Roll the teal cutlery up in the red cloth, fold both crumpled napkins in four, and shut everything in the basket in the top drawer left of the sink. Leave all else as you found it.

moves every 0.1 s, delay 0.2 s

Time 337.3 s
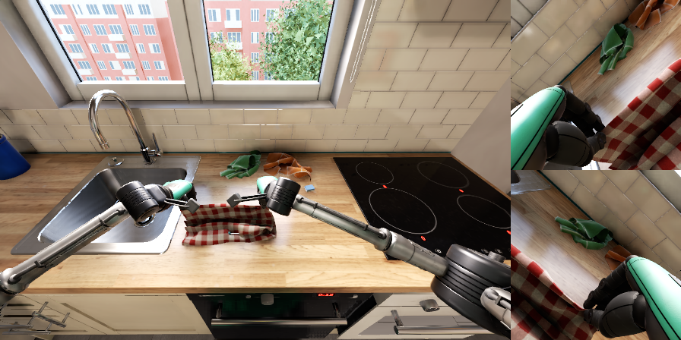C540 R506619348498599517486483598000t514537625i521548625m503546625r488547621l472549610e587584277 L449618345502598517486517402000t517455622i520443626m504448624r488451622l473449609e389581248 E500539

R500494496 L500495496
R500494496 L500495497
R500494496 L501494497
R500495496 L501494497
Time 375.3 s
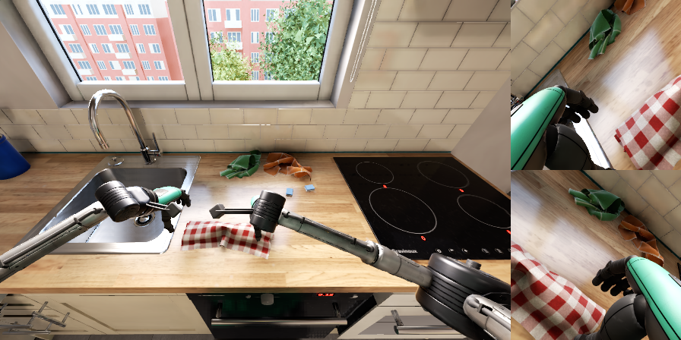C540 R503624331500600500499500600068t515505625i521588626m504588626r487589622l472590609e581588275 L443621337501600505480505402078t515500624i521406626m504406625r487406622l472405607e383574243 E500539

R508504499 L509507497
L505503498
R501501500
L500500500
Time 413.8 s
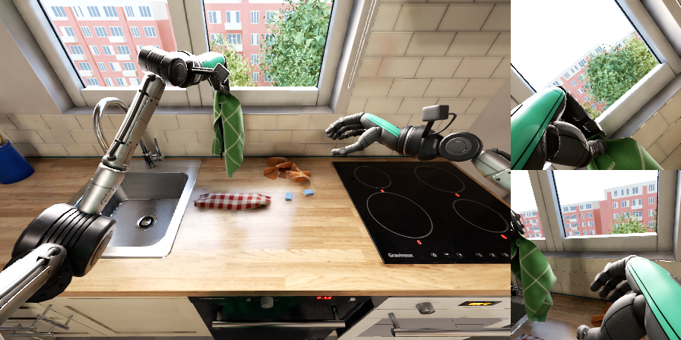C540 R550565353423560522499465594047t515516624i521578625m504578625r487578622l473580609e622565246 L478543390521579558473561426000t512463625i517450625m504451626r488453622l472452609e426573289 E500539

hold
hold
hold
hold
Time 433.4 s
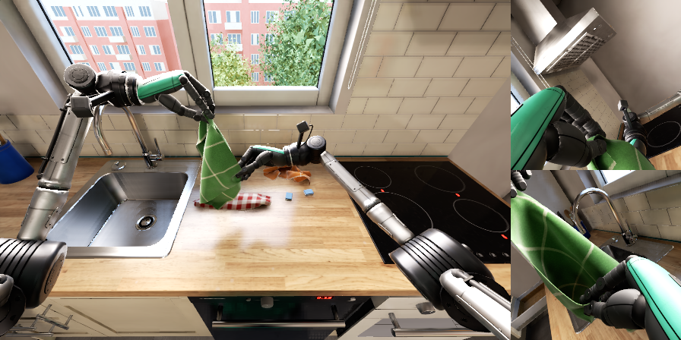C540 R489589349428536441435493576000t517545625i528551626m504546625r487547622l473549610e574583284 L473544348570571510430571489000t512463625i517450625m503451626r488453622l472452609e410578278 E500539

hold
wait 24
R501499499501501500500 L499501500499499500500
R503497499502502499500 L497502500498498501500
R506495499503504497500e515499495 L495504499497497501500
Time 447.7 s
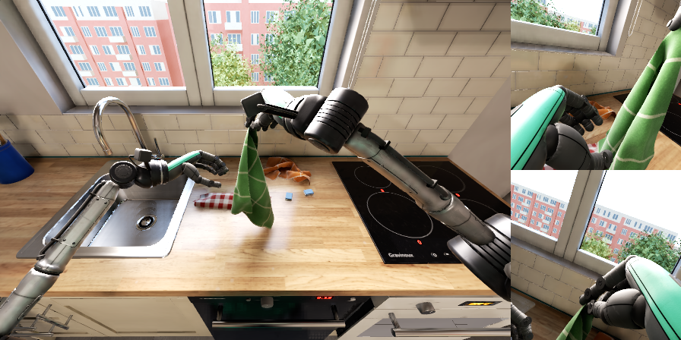C540 R499552348458578546492447584000t517546625i528551626m504546625r487547622l473549610e592571283 L475589348583556494476526406033t515477625i521429625m504429625r488429622l472426609e403593252 E500539

L500500499
hold
hold
hold
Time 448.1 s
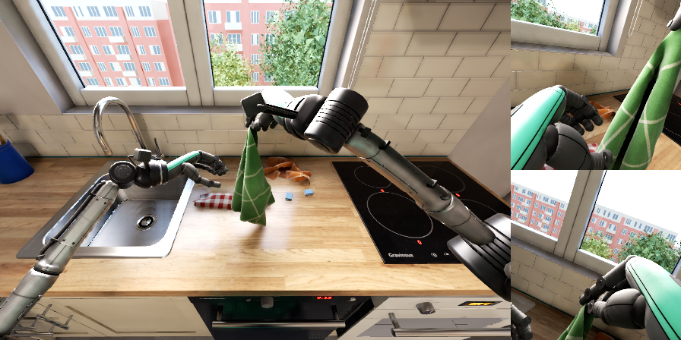C540 R499552348458578546492447584000t517546625i528551626m504546625r487547622l473549610e592571283 L475589348583556494476526406033t515477625i521429625m504429625r488429622l473427609e403593252 E500539

L499500500
L498500500
L494500500
L491498500
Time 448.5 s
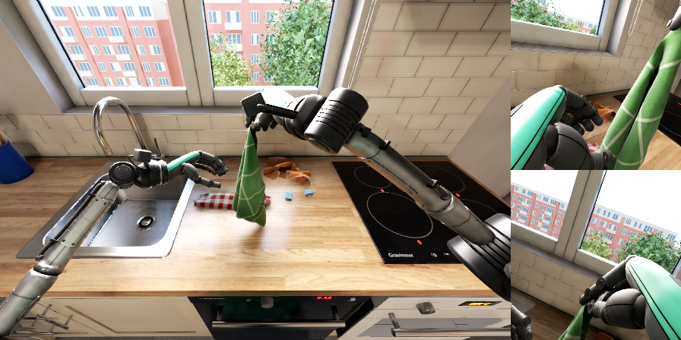C540 R499552348458578546492447584000t517546625i528551626m504546625r487547622l473549610e592571283 L474589348583556494476526407033t515477625i521429625m504429625r488429622l473427609e403594251 E500539

L487497500
L484497499
L483499499500500499500
L483501500499501498500
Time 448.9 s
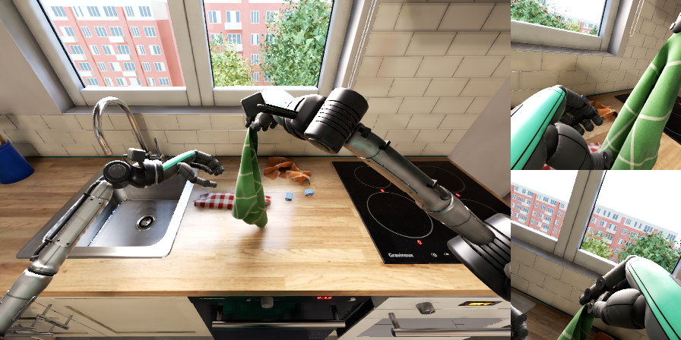C540 R499552348458578546492447584000t517546625i528551626m504546625r487547622l473549610e592571283 L471589348583556494476526407033t515477625i521429625m504429625r488429622l473427609e402593251 E500539

L484506501497501497500
L484511501496501496500
L486517500495502495500
L486519500495502494500
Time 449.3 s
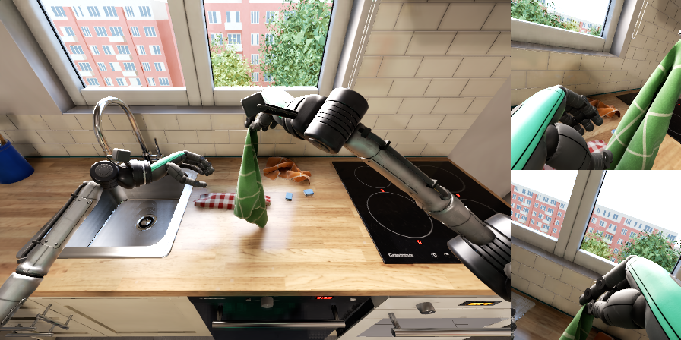C540 R499552348458578546492447584000t517546625i528551626m504546625r487547622l473549610e592571283 L464589348584554492476525406033t515477625i521429625m504429625r488429622l473427609e401592249 E500539

L487519500495501494500
L488517500495501495500
L491513500496501496500
L494508501497501497500
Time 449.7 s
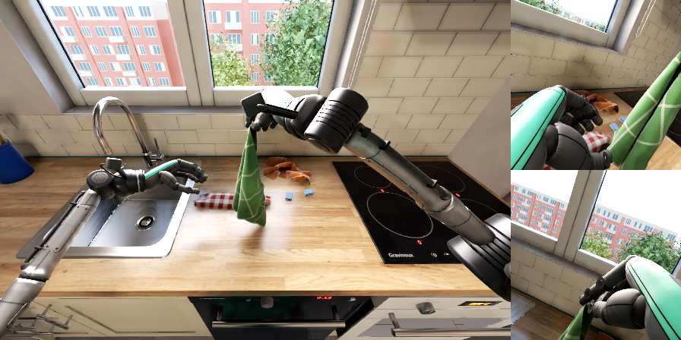C540 R499552348458578546492447584000t517546625i528551626m504546625r487547622l473549610e592571283 L459595348587547488475521405033t515477625i521429625m504429625r488429622l473427609e403594249 E500539

L497504500
hold
L500500500
hold
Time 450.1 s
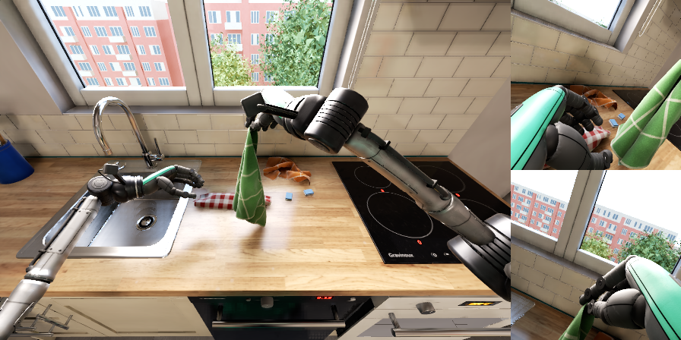C540 R499552348458578546492447584000t517546625i528551626m504546625r487547622l473549610e592571283 L456600348590541484475517405033t515477625i521429625m504429625r488429622l473427609e404595249 E500539

hold
hold
hold
hold
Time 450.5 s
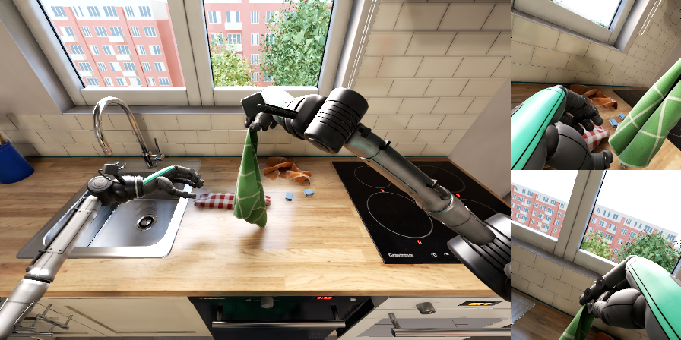C540 R499552348458578546492447584000t517546625i528551626m504546625r487547622l473549610e592571283 L456600348590541484475517405033t515477625i521429625m504429625r488429622l473427609e404595249 E500539

hold
hold
hold
hold
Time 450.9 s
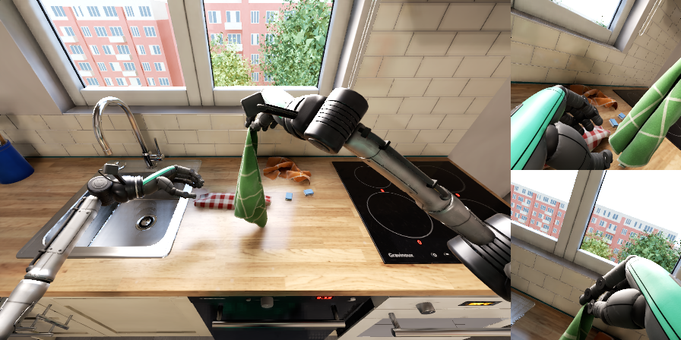C540 R499552348458578546492447584000t517546625i528551626m504546625r487547622l473549610e592571283 L456600348590541484475517405033t515477625i521429625m504429625r488429622l473427609e404595249 E500539

hold
hold
hold
hold
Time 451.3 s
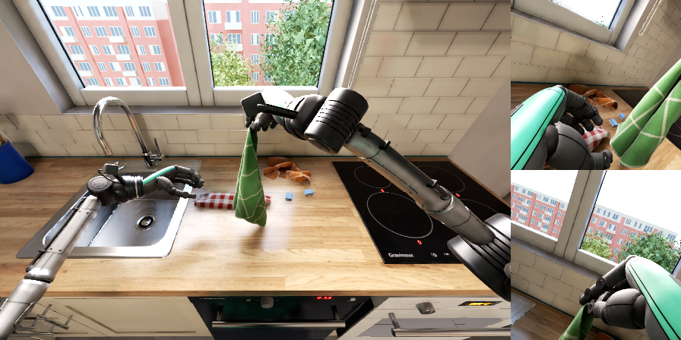C540 R499552348458578546492447584000t517546625i528551626m504546626r487547622l473549610e592571283 L456600348590541484475517405033t515477625i521429625m504429625r488429622l473427609e404595249 E500539

hold
hold
hold
hold
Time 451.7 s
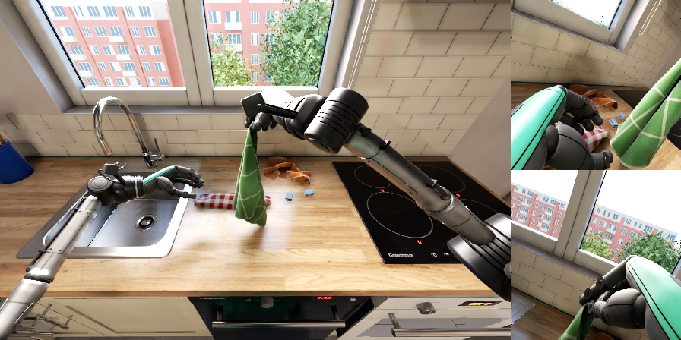C540 R499552348458578546492447584000t517546625i528551626m504546626r487547622l473549610e592571283 L456600348590541484475517405033t515477625i521429625m504429625r488429622l473427609e404595249 E500539

hold
hold
hold
hold
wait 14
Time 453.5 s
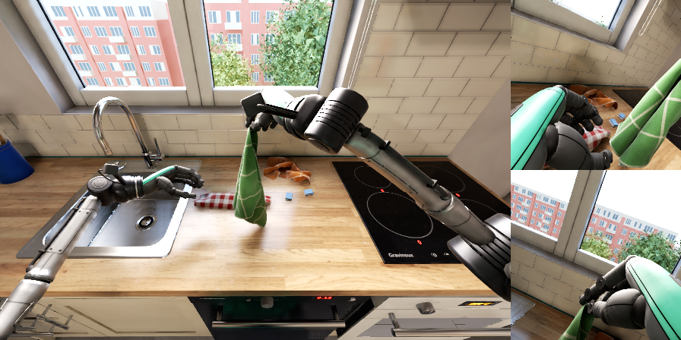C540 R499552348458578546492447584000t517546625i528551626m504546626r487547622l473549610e592571283 L456600348590541484475517405033t515477625i521429625m504429625r488429622l473427609e404595249 E500539

hold
hold
hold
hold
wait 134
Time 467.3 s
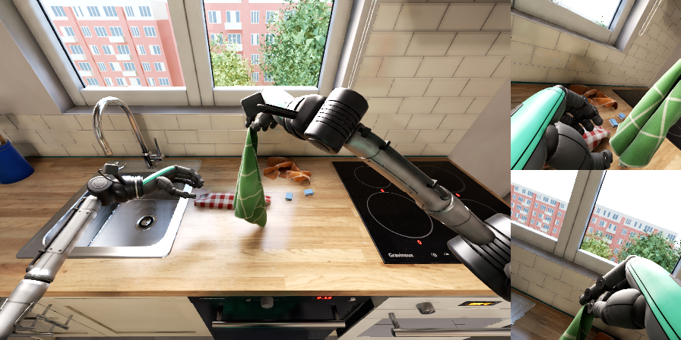C540 R499552348458578546492447584000t517546625i528551626m504546626r487547622l473549610e592571283 L456600348590541484475517405033t515477625i521429625m504429625r488429622l473427609e404595249 E500539

hold
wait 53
R500500500500499500500
R500500499500497500500
R501500499500495500500 L501500500500501500500
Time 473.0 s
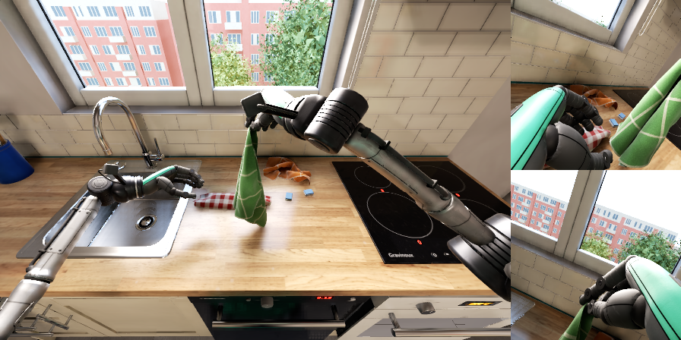C540 R499552348458578546492447584000t517546625i528551626m504546626r487547622l473549610e592571283 L456600348590541484475517405033t515477625i521429625m504429625r488429622l473427609e404595249 E500539

R501500499500493500500 L501500501500502500500
R501500500501491500500 L501501501500502500500
R501499499501489499500 L502501501500502500500
R501500499501487499500 L502501501500503500500
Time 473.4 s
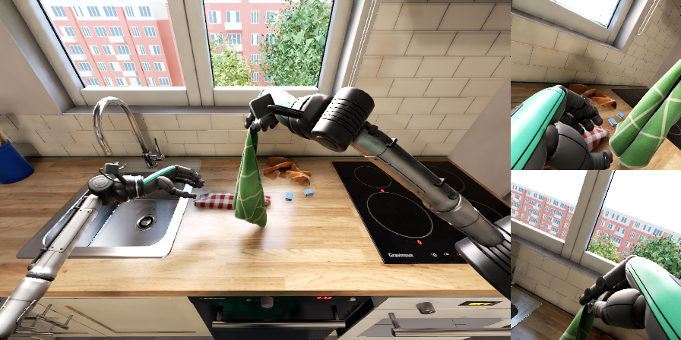C540 R499552347455578542485447583000t517546625i528551626m504546626r487547622l473549610e594571282 L456600348589541483474517405033t515477625i521429625m504429625r488429622l473427609e404595250 E500539

R501499498501485499500 L502500502500503500500
R501500499501484500500 L502501502500503500500
R502499499501484500500 L502501502500503500500
R501500499501485500500 L501501502500503500500
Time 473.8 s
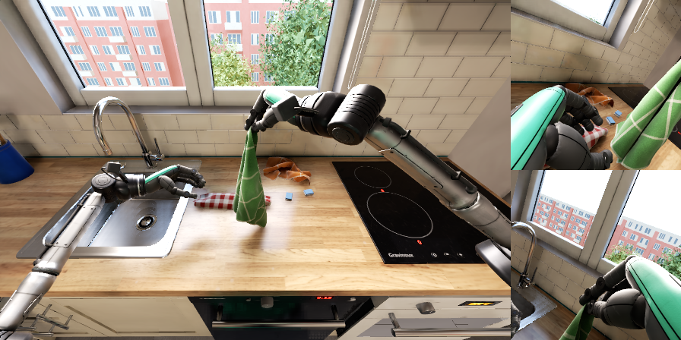C540 R499552347448579534469446578000t517546625i528551626m504547626r487547622l473549610e599569279 L457601349589541479470517406033t515477625i521429625m504429625r488429622l473427609e405594252 E500539

R501500499501485499500 L501501502500503500500
R500500499500485499500 L501501502
R501499499501484500500 L502501502500502500500
R500500499501484500500 L502501501500503500500
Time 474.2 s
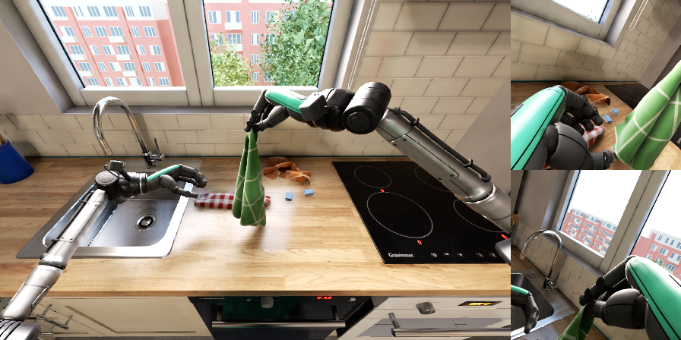C540 R499552346443579524453445569000t517546625i528551626m504547626r487547622l473549610e603566277 L457601349588541476466517408033t515477625i521429625m504429625r488429622l473427609e406594255 E500539

R501500499501485500500 L502500501500503500500
R500499499501485499500 L501501502500503500500
R500499499501484499500 L502501502500503500500
R500499499501484500500 L502501502500503500500
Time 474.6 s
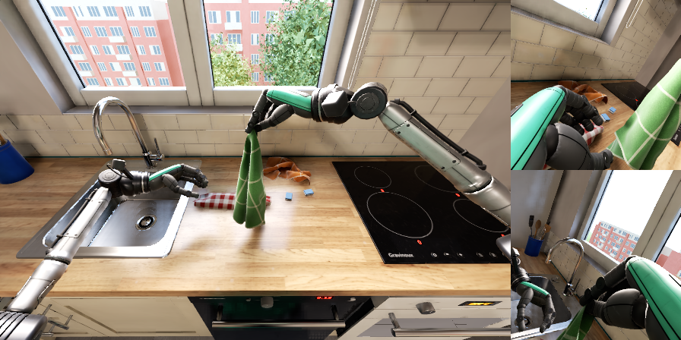C540 R499552345439578512439444557000t516546625i528550626m504547626r487547622l473549610e603564278 L458602350587541473463517409033t515477625i521429625m504429625r488429622l473427609e407593258 E500539

R500500499500484500500 L502501502500503500500
R500500499501485500500 L502501503500503501500
R500500499501485500500 L502500503500503501500
R500500499501484500500 L502500503500503500500
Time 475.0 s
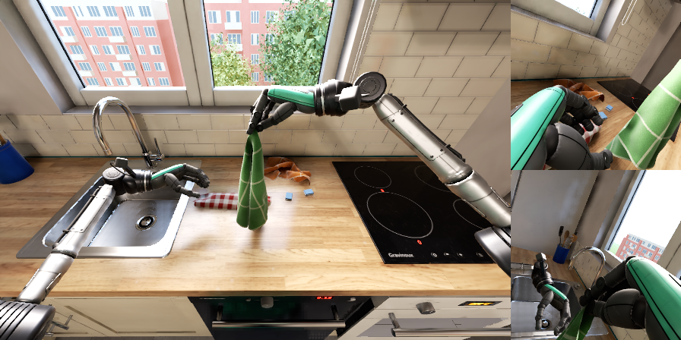C540 R499552344438579499428444541000t516546625i528550626m504548626r487547622l473549610e598566281 L459602351586541469459517411033t515477625i521429625m504429625r488429622l473427609e408592261 E500539

R500499499501484500500 L503500503500503500500
R499499499501484500500 L503501503499503500500
R499499499500485500500 L503501503499503500500
R500500499500485500500 L503501503499503500500
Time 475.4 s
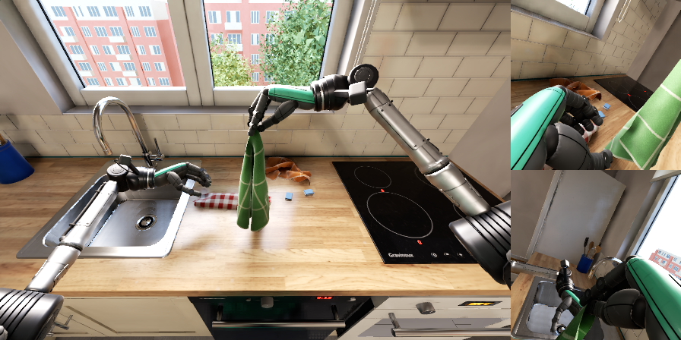C540 R499552344439578487421443523000t516546625i528550626m504548627r487547622l473549610e592566286 L460603352584541465455517412033t515477625i521429625m504429625r488429622l473427609e410591264 E500539

R500500499501485500500 L503500503
R500500499501484500500 L503500503500502500500
R499499499501484499500e482486513 L503500503500503500500
R499499499501485499500 L503500503499503500500
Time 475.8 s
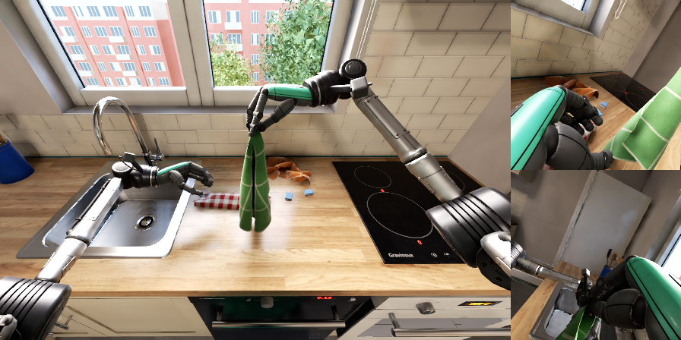C540 R499552343443578475418442506000t516546625i528550626m504549627r487547622l473549610e584565291 L461603353583541461452516414033t515477625i521429625m504429625r488429622l473427609e411590268 E500539

R499499499501485500500 L503501503499503500500
R499500499500484500500 L503500503499503500500
R499500499500485500500 L503500503500503500500
R499500499501486500500 L503500503500503501500
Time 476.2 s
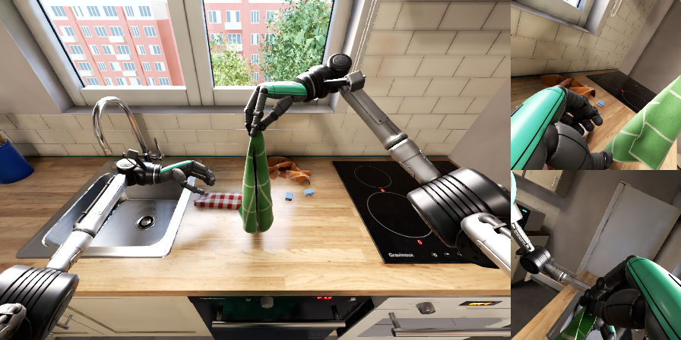C540 R499552342450579464419442487000t516547625i528550626m504549627r487547622l473549610e577559295 L462603354581540458448515416033t515477625i521429625m504429625r488429622l473427609e413588271 E500539

R499500499501487500500 L503500503
R499499499501489500500 L502500502499502500500
R500499499500492499500e487485505 L501500501
R500499499500494499500 L501500501500501500500
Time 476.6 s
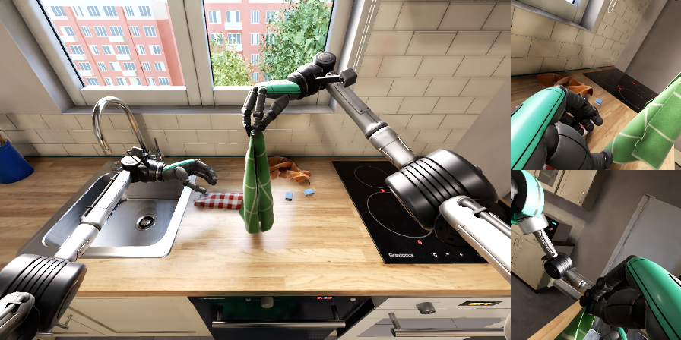C540 R499552341457579456424442471000t516546625i528550625m504549627r487547622l473549610e567553299 L463603355579541455445515418033t515477625i521429625m504429625r488429622l473427609e415586275 E500539

R500499499500496500500 L501500500500501500500
R500500499 L501500500
R500500500500499500500e500496500
hold
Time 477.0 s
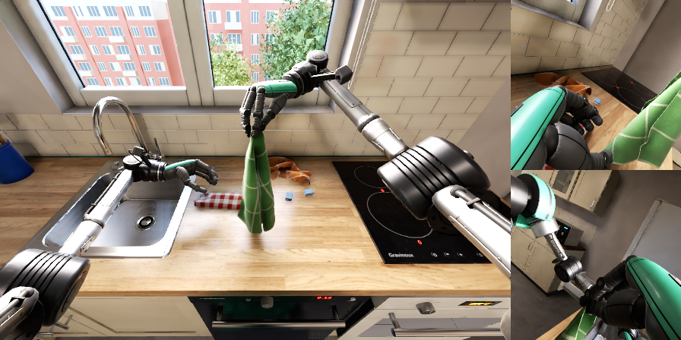C540 R499552341461579453426442465000t516546625i528550625m503549627r487547622l473549610e562549301 L463604356579540453444514419033t515477625i521429625m504429625r488429622l473427609e416585276 E500539

hold
hold
hold
hold
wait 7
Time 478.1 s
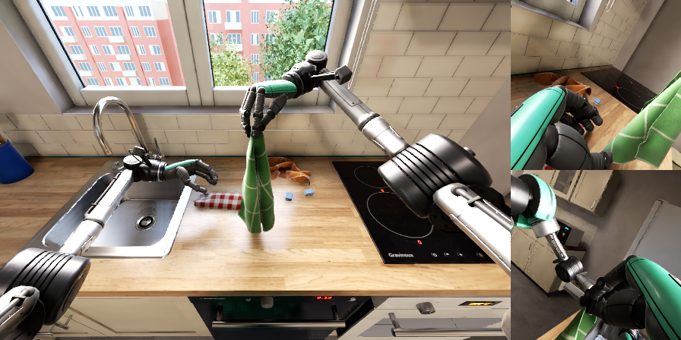C540 R499552341461579452426442465000t516546625i528550625m503549627r487547622l473549610e562548301 L463604356579540453444514419033t515477625i521429625m504429625r488429622l473427609e416585277 E500539

hold
hold
hold
hold
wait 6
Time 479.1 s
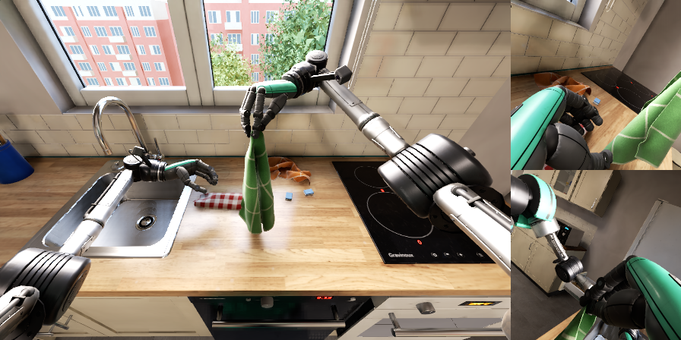C540 R499552341461579452426442465000t516546625i528550625m503549627r487547622l473549610e562548301 L463604356579540453444514419033t515477625i521429625m504429625r488429622l473427609e416585277 E500539

hold
hold
hold
hold
hold
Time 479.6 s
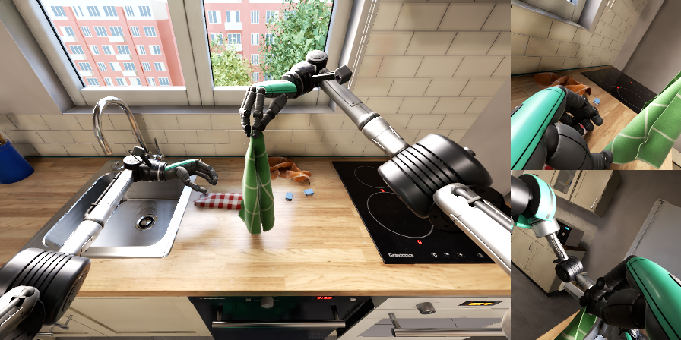C540 R499552341461579452426442465000t516546625i528550625m503549627r487547622l473549610e562548301 L463604356579540453444514419033t515477625i521429625m504429625r488429622l473427609e416585277 E500539

hold
hold
hold
hold
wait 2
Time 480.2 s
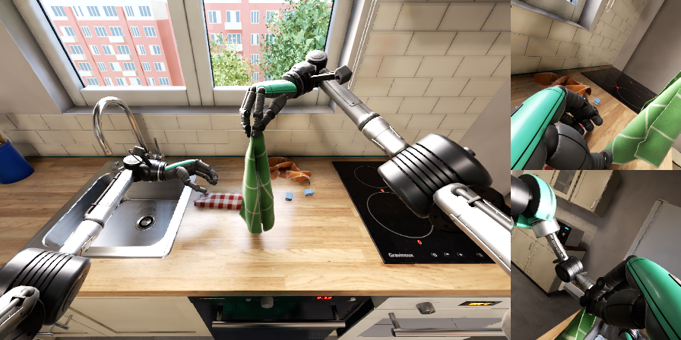C540 R499552341461579452426442465000t516546625i528550625m503549627r487547622l473549610e562548301 L463604356579540453444514419033t515477625i521429625m504429625r488429622l473427609e416585277 E500539

hold
hold
hold
hold
hold
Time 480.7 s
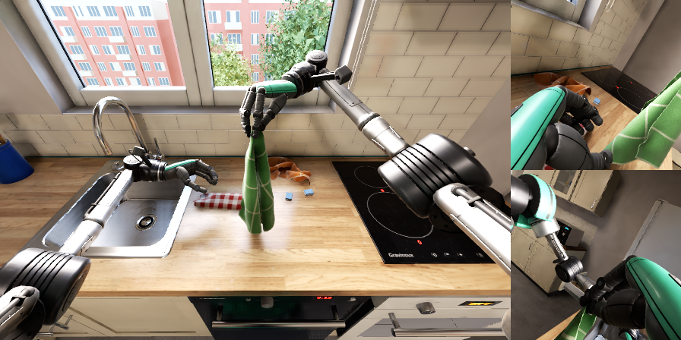C540 R499552341461579452426442465000t516546625i528550625m503549627r487547622l473549610e562548301 L463604356579540453444514419033t515477625i521429625m504429625r488429622l473427609e416585277 E500539

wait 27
L504501498499501501500t500497500i500502500m500502500r500503500l500501500
L508502495498502501500t500496499i500501500m500501500l500504500
L513504492497504501500t501489497i500505499m500503499
L517506490496506501500t500498500i500501500m500501500l500502500
L520507489495506501500t500493499i500504500m500502500
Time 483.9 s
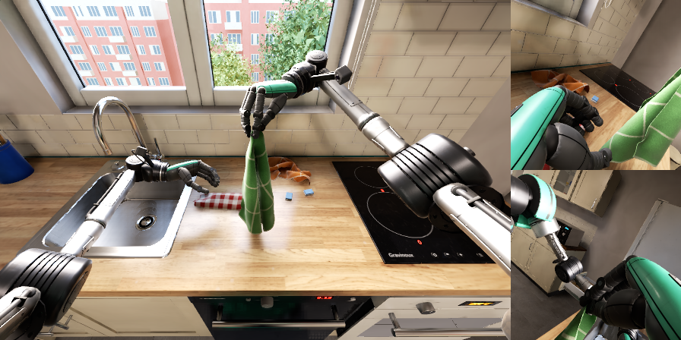C540 R499552341461579452426442465000t515546625i528550625m503549627r487547622l473549610e562548301 L465604354577540451442512419029t515474624i521430625m504430625r488431622l472429609e417585276 E500539

L521507488495506501500t501489497i500506499m500503499
L520507488495506501500t500503500i500501500m500501500
L520507488496507501500t499508502i500498501
L520507488496507501500i500496501
